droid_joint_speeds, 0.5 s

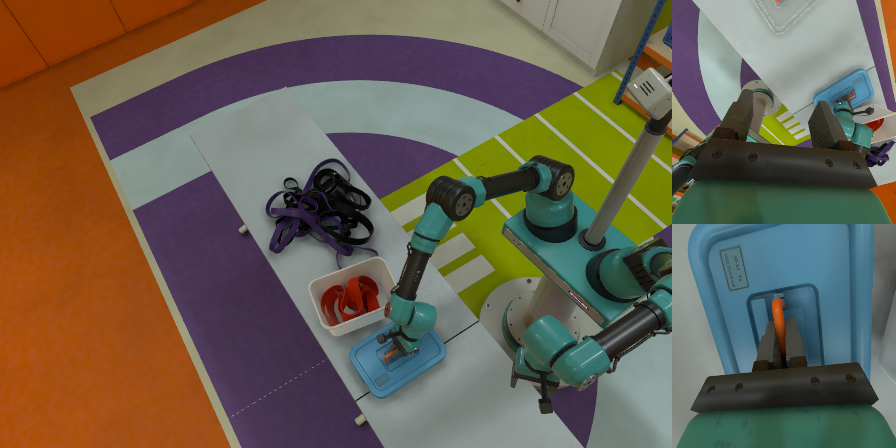R joints -6 58 80 118 -25 58, 755 -94 58, 50 -2 -87, -6 -100 -1, 9. L joints -4 25 65 152 -85 43, 640 273 495, 11 14 -98, 63 -78 -4, 70. Camera 1119 397 1805, -24 -49 -84, -82 57 -10

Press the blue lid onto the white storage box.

[-0.13, -0.26, -0.04, 0.45, -0.25, -0.41, 1.00, 0.00, 0.00, 0.00, 0.00, 0.00, 0.00, 0.26]
